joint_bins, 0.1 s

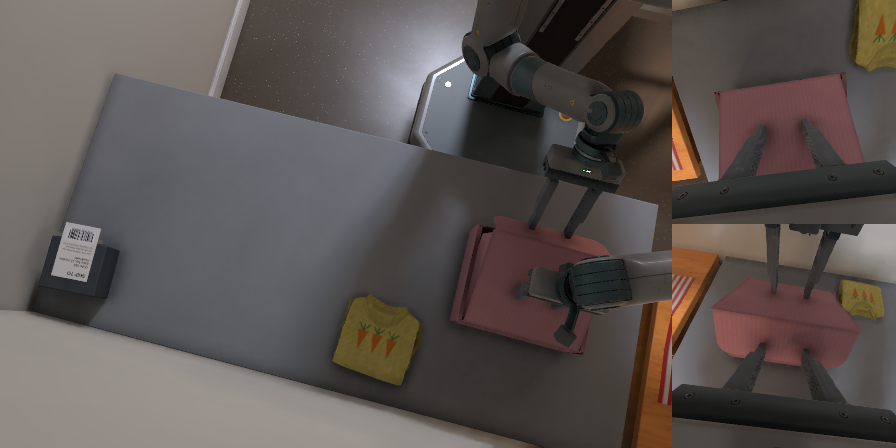R joints 6 -4 -45 127 -26 -102 32, 490 8 143, 64 1 -77, 1 -100 0, 60. L joints 70 14 -82 83 68 -90 -112, 636 12 143, 3 0 -100, 0 -100 0, 60. Torso joints 840. Base. Camera 797 -349 1245, -18 -5 -98, -27 96 0

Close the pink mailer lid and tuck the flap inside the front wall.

129 128 129 126 129 130 128 121 128 128 128 128 128 128 128 119 128 128 128 128
